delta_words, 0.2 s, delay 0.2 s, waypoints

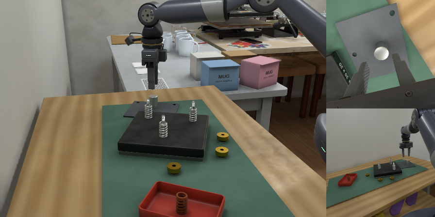R -35 339 1080, 1 100 0, 18 0 98, 42. Base. Camera 444, 0 37 93, 100 0 0

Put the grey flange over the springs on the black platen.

R down 17 away 3 tipaway 0 B500500500
